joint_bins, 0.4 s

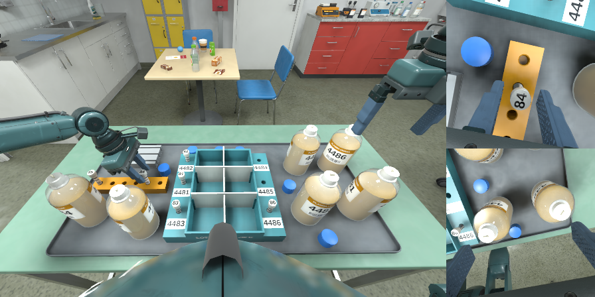R joints 103 69 -76 111 -76 112 -134, 382 -329 315, 0 0 -100, -1 -100 0, 110. L joints 90 61 -107 103 99 -64 -52, 443 253 85, 0 -28 -96, -100 0 0, 38. Torso joints 418. Base. Head 0 45. Camera 111 0 528, 71 0 -71, 0 -100 0

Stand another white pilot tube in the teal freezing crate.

128 128 128 128 128 128 128 255 128 128 128 128 128 128 128 38 128 128 128 128 128 128
